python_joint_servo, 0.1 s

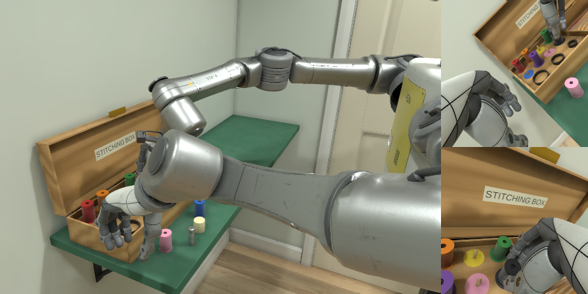R joints 99 2 -83 49 -121 87 -64, 704 173 87, 19 13 -97, 72 -69 5, 20, tips 16 33 134, 25 70 135, 7 69 135, -11 65 131. L joints 44 99 -57 127 61 -37 40, 577 424 117, 10 4 -99, -95 31 -8, 38, tips 14 -24 134, 25 -77 135, 7 -78 135, -11 -79 132. Torso joints 622. Base. Camera 296 808 498, 29 -87 -39, -95 -32 3
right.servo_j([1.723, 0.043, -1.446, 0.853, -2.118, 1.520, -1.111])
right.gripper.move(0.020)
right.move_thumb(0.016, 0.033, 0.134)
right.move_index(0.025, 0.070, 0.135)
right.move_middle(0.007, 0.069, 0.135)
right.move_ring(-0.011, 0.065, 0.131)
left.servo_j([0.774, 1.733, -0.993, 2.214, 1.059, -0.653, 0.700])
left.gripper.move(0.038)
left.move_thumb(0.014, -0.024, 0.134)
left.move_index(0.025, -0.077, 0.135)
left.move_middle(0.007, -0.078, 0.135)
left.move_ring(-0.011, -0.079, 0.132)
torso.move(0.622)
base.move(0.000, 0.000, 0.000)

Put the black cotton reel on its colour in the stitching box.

right.servo_j([1.722, 0.041, -1.446, 0.848, -2.118, 1.518, -1.113])
right.gripper.move(0.006)
right.move_thumb(0.016, 0.042, 0.132)
right.move_index(0.025, 0.064, 0.133)
right.move_middle(0.006, 0.067, 0.134)
right.move_ring(-0.011, 0.066, 0.131)
left.move_thumb(0.014, -0.023, 0.134)
left.move_middle(0.007, -0.077, 0.135)
left.move_ring(-0.011, -0.078, 0.132)
